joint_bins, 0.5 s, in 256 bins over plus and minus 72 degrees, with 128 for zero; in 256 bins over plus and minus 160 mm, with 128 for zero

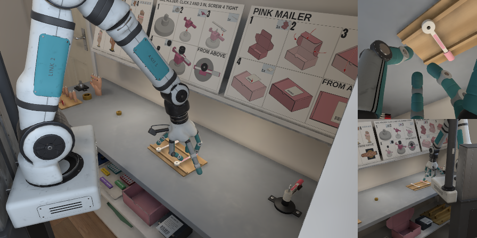R joints -14 11 134 -4 26 -5, 464 91 80, 17 1 -98, 92 36 17, 30, tips 0 -23 147, 113 -37 129, 13 19 147, -14 19 147, -112 -36 129. Torso joints 607. Base. Camera 203 -615 654, 27 82 -50, 95 -31 1

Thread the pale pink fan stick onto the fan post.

122 135 128 132 127 130 49 128 128 128 128 128 128 128 128 128 128 128 128 128 128 128 128 128 128 128
